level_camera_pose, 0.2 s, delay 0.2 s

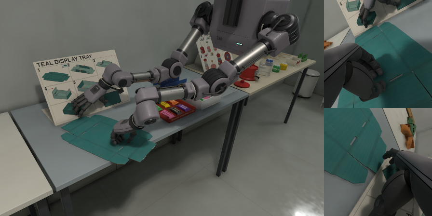R -318 591 1006, -28 92 28, -64 4 -77, 96, tips 15 -38 106, 29 132 105, 5 133 105, -19 132 102, -45 124 83. L -119 604 782, -3 99 10, 89 7 -44, 15, tips 17 -38 121, 22 -66 125, 5 -68 124, -13 -67 121, -32 -68 110. Base. Camera 1378, 3 49 87, 100 -6 0
R421648502472592528436504423096t500500500i500500500m500500500r500500500l500500500 L470651445497599510589507456015t500500500i500500500m500500500r500500500l500500500 B500500500

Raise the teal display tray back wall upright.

R417649505474592530434506425096t500499499i499500501r501497503l499503493 L473655446499599510590505456008t499498500i500506499m500505500
